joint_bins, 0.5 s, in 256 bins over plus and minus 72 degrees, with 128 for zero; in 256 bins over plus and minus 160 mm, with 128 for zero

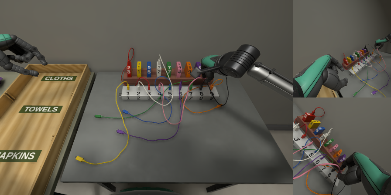R joints 41 57 -45 118 29 -72 39, 517 -238 192, 16 -20 -97, 98 15 13, 1, tips 15 36 124, 16 60 126, 7 45 63, -10 43 56, -22 42 51. L joints 6 46 27 113 93 -83 -1, 423 312 325, 3 -57 -82, -91 33 -26, 13, tips 15 -27 124, 15 -67 126, 6 -44 74, -10 -40 66, -22 -39 60. Torso joints 329. Base. Head 0 48. Camera 99 0 580, 63 0 -77, 0 -100 0

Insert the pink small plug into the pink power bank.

147 99 131 85 143 139 121 0 129 137 124 130 120 124 128 128 128 128 128 128 128 128 128 128 128 128 128 128 128 128 34 128 128 128 128 128 128 128 128 128 128 128 128 128 128 128 128 128 128 128 128 128
